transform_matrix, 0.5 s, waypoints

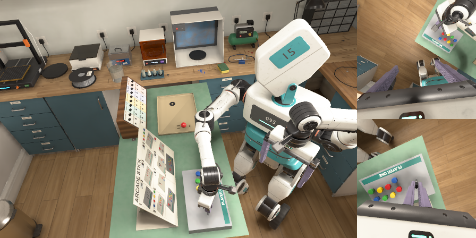R 568 6 934, 0 0 -100, 94 35 0, 12. L 404 176 1224, 0 0 -100, 0 -100 0, 128. Base. Camera 924 288 1951, -45 -53 -72, -71 70 -7
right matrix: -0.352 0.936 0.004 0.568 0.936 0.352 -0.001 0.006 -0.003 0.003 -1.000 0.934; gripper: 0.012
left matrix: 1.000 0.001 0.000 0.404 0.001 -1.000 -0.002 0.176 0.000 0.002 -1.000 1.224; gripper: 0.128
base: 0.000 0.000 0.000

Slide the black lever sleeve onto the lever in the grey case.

right matrix: -0.352 0.936 0.005 0.568 0.936 0.352 -0.001 0.006 -0.002 0.004 -1.000 0.921; gripper: 0.000
left matrix: 1.000 0.001 0.000 0.404 0.001 -1.000 -0.001 0.176 0.000 0.001 -1.000 1.224
